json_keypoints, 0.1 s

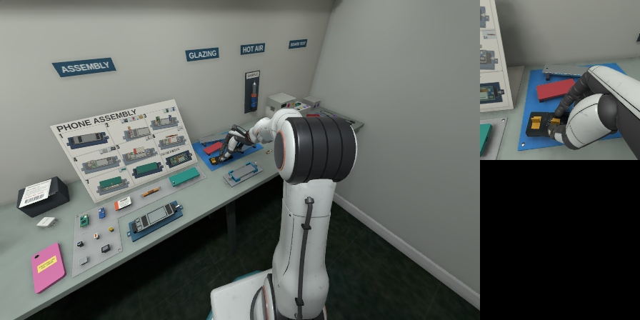R 694 23 36, 4 58 -81, 100 -8 -1, 7, tips 21 46 177, 22 87 179, 9 62 106, -14 57 94, -30 55 85. Camera 23 132 580, 73 -22 -65, -29 -96 0
{"arm": {"points": [689.0, -46.6, 133.6, 680.0, 24.0, 35.9, 707.3, 21.8, 35.7], "thumb": [20.9, 45.7, 177.2], "index": [21.8, 87.2, 178.5], "middle": [9.2, 61.5, 105.6], "ring": [-14.0, 57.0, 94.0], "little": [-30.0, 55.5, 84.6]}}

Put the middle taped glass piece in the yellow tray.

{"arm": {"points": [689.0, -46.0, 132.6, 679.9, 24.4, 34.8, 707.3, 22.2, 34.6], "thumb": [20.7, 45.7, 177.2], "index": [21.5, 87.4, 178.6], "middle": [9.1, 61.5, 105.7], "little": [-29.6, 55.5, 84.8]}}
